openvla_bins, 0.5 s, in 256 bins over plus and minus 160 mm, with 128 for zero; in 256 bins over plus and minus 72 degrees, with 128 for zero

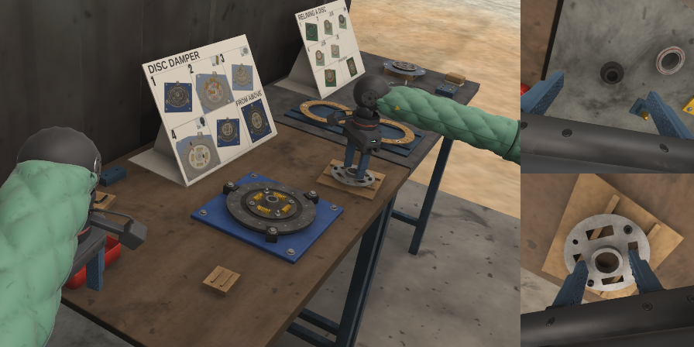R 243 -14 1471, -12 87 49, -34 -50 80, 55. L -246 173 726, -12 87 48, -32 43 -85, 110. Camera 707, 12 -87 -48

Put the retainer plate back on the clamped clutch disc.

127 130 129 128 127 127 34 128 128 128 128 128 128 255
